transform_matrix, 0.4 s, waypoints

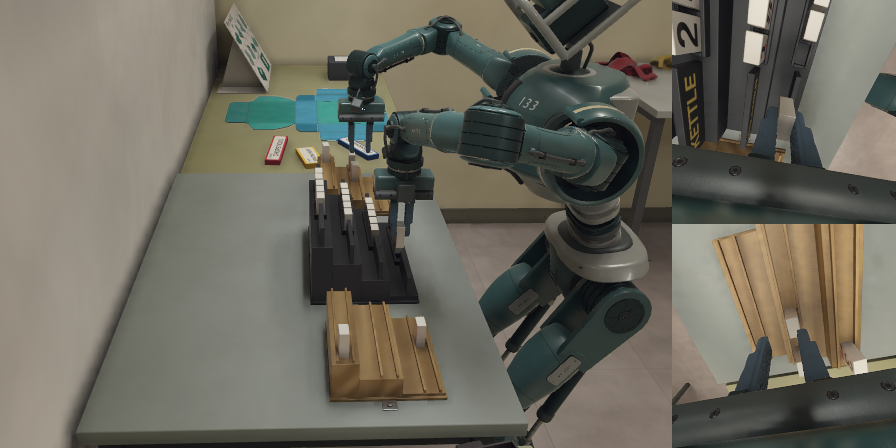R 411 -306 131, 0 1 -100, 100 2 0, 30. L 365 128 122, 1 1 -100, -100 0 -1, 15. Base. Camera 559 1371 758, -5 -89 -45, -100 5 2
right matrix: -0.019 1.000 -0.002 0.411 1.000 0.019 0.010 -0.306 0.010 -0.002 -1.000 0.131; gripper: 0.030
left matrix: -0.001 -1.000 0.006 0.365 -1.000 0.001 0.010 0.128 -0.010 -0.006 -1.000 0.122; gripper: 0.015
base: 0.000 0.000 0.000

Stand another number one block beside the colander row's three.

right matrix: -0.019 1.000 0.008 0.427 1.000 0.019 0.001 -0.377 0.001 0.008 -1.000 0.119
left matrix: -0.001 -1.000 0.006 0.353 -1.000 0.001 0.000 0.071 0.000 -0.006 -1.000 0.105; gripper: 0.000
